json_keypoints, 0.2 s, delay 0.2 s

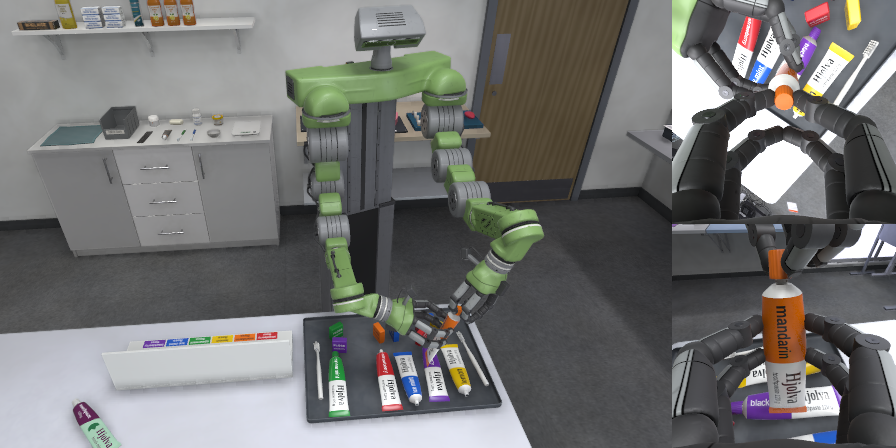R 598 -116 152, 46 82 -34, 88 -48 4, 31, tips 18 -23 146, 18 24 146, -18 27 146, -18 -25 146. L 627 -86 214, -11 -33 -94, -14 94 -31, 12, tips 19 13 146, 18 -14 146, -18 -6 142, -18 5 142. Base. Camera 1247 -691 1005, -77 34 -55, 41 91 -1
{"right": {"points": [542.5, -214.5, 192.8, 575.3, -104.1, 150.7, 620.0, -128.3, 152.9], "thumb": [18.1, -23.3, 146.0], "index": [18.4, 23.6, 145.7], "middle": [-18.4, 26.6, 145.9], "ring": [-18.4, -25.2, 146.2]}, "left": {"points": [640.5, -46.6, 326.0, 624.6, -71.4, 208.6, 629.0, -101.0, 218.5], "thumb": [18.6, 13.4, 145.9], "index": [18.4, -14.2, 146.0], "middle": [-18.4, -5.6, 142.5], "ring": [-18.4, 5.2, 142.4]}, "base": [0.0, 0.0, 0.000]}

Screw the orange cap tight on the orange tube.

{"right": {"points": [549.9, -218.8, 194.4, 581.0, -109.4, 152.0, 613.8, -124.4, 152.7], "thumb": [18.1, -12.6, 142.7], "index": [18.4, 8.0, 140.6], "middle": [-18.4, 7.8, 140.5], "ring": [-18.4, -6.8, 140.6]}, "left": {"points": [633.8, -61.2, 330.6, 628.3, -95.1, 215.2, 614.4, -108.0, 221.3], "thumb": [18.5, -3.7, 138.2], "index": [18.4, 11.6, 133.6], "middle": [-18.4, 8.7, 135.0], "ring": [-18.4, -8.9, 134.9]}}
